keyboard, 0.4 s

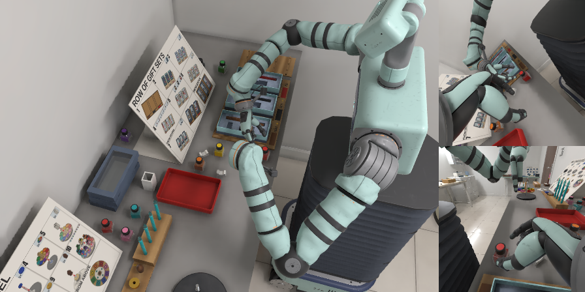R 137 1071 847, 62 71 -33, -47 1 -88, 30, tips 13 10 105, 13 69 105, 5 36 62. L 95 995 684, 0 100 0, -19 0 -98, 23, tips 13 -14 104, 13 -64 105, 6 -37 62. Base. Camera 1142, 0 79 61, 100 0 0

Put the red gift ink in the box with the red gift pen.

R> d2 f8 s12 k1 q2 x1 L> x1
